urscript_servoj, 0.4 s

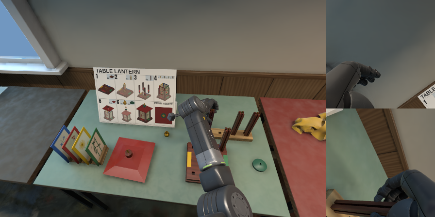R joints 38 45 -25 72 12 -70 13, 551 -559 136, -13 -51 -85, 97 -25 0, 15, tips 16 36 124, 22 66 125, 3 65 124, -12 74 122, -28 76 109. L joints 91 23 -42 98 47 -88 35, 549 63 585, 47 -17 -87, -81 30 -50, 96, tips 15 12 123, 21 -106 124, 4 -106 125, -13 -107 122, -28 -104 102. Torso joints 380. Base. Camera 101 -330 750, 66 -4 -75, -13 -99 -6
servoj([0.6571, 0.7936, -0.4408, 1.2646, 0.2101, -1.2171, 0.2186]) # right
rq_move(216) # right
set_thumb([0.016, 0.036, 0.124]) # right
set_index([0.022, 0.066, 0.125]) # right
set_middle([0.003, 0.065, 0.124]) # right
set_ring([-0.012, 0.074, 0.122]) # right
set_little([-0.028, 0.076, 0.109]) # right
servoj([1.5805, 0.3988, -0.7367, 1.7052, 0.8196, -1.5367, 0.6172]) # left
rq_move(0) # left
set_thumb([0.015, 0.012, 0.123]) # left
set_index([0.021, -0.106, 0.124]) # left
set_middle([0.004, -0.106, 0.125]) # left
set_ring([-0.013, -0.107, 0.122]) # left
set_little([-0.028, -0.104, 0.102]) # left
set_torso([0.380])
set_base([0.000, 0.000, 0.0000])

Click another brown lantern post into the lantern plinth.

servoj([0.6605, 0.7981, -0.4379, 1.2757, 0.2140, -1.2286, 0.2151]) # right
rq_move(255) # right
set_thumb([0.016, 0.052, 0.118]) # right
set_index([0.021, 0.058, 0.122]) # right
set_middle([0.004, 0.058, 0.121]) # right
set_ring([-0.012, 0.075, 0.121]) # right
set_base([0.000, 0.000, 0.0002])
